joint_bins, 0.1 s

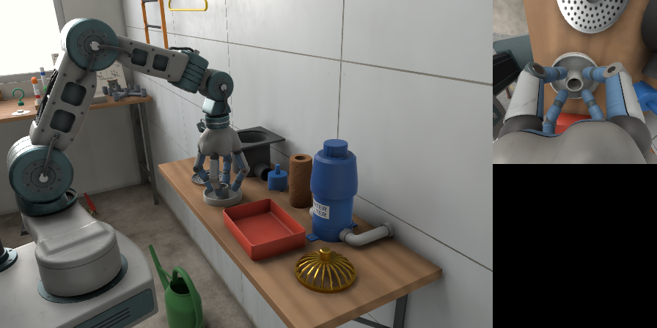R joints -88 98 23 97 0 59 44, 462 94 41, 0 0 -100, 59 -81 0, 44, tips 0 -32 158, 32 0 158, 0 32 158, -32 0 158. Torso joints 528. Base. Camera -103 -670 484, 60 70 -38, 75 -66 -4

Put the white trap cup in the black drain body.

128 128 128 128 128 128 128 54 128 130 128 126 128 128 128 126 128 130 128 128 128 128 128 128
